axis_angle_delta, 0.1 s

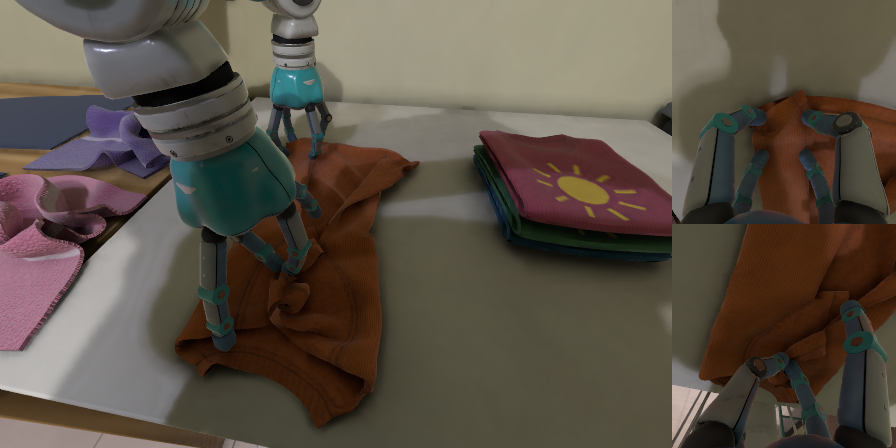R 290 89 43, -2 -17 -99, -26 -95 17, 0, tips 0 -3 124, 76 0 122, 0 10 125, -76 0 122. L 563 136 17, 0 1 -100, 71 -71 -1, 53, tips 0 33 123, 33 0 123, 0 -33 123, -33 0 123. Base. Head 9 46. Camera 157 12 243, 69 10 -72, 15 -99 0

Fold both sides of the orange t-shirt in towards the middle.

right position: 0.0 0.0 -0.1; gripper: 2.1; thumb: 0.0 -1.8 -0.1; index: 1.7 0.0 -1.0; middle: 0.0 1.1 -0.2; ring: -1.5 0.0 -0.9
left position: 0.0 0.0 -0.1; rotation: 0.45 -0.87 -0.19 0.1; gripper: 5.3; thumb: 0.0 0.0 0.0; index: 0.0 0.0 0.0; middle: 0.0 0.0 0.0; ring: 0.0 0.0 0.1
